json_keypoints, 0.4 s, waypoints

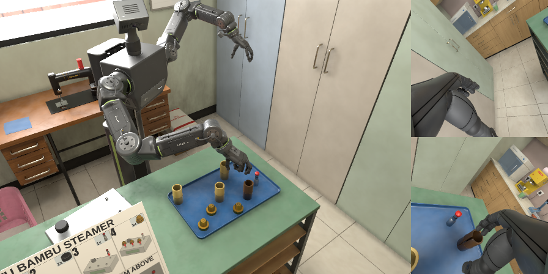R 645 -216 131, -1 0 -100, 98 22 -1, 55, tips 12 6 104, 20 73 106, 5 74 105, -8 34 55, -18 33 50. L 414 390 295, 0 0 -100, -100 0 0, 81, tips 13 10 103, 18 -89 104, 3 -90 105, -11 -90 102, -24 -88 86. Base. Camera 915 -991 929, -36 70 -62, 89 45 -2
{"right": {"points": [646.9, -216.3, 250.8, 608.8, -224.7, 131.3, 682.1, -208.2, 130.4], "thumb": [12.2, 5.6, 104.2], "index": [20.3, 73.2, 105.6], "middle": [5.3, 73.5, 105.3], "ring": [-8.3, 33.8, 55.3], "little": [-18.2, 32.6, 50.1]}, "left": {"points": [413.9, 390.2, 415.2, 363.4, 390.1, 295.3, 464.0, 390.2, 295.1], "thumb": [12.6, 10.4, 103.3], "index": [17.7, -89.1, 104.2], "middle": [3.3, -89.6, 105.2], "ring": [-10.6, -90.1, 102.1], "little": [-23.6, -87.9, 85.7]}, "base": [0.0, 0.0, 0.000]}

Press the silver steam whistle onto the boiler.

{"right": {"points": [704.0, -140.4, 220.3, 667.3, -148.2, 100.3, 741.1, -134.6, 100.2], "thumb": [12.3, 5.8, 104.2], "index": [20.9, 72.9, 105.5], "middle": [5.2, 73.5, 105.4], "ring": [-7.8, 34.1, 54.4], "little": [-17.9, 32.8, 49.4]}, "left": {"points": [413.9, 391.1, 414.8, 363.4, 391.1, 294.9, 464.0, 391.1, 294.7]}}
